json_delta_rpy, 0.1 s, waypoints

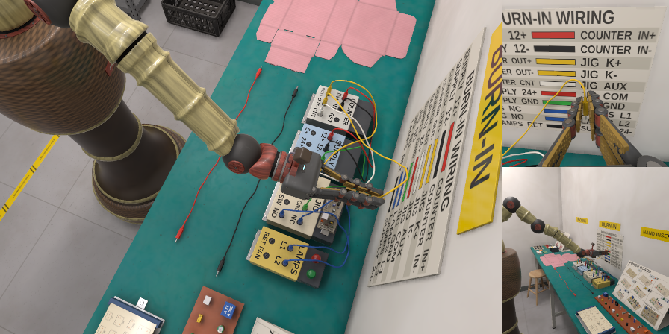R 902 -363 251, 97 -20 -12, -20 -98 6, 10. Base. Camera 711 -588 895, -8 38 -92, 99 11 -5

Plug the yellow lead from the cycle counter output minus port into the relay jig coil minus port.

{"arm": {"position": {"x": -24.1, "y": 16.3, "z": -40.0}, "rotation": {"roll": 0.3, "pitch": -1.5, "yaw": -0.2}, "grip": 0.00}}
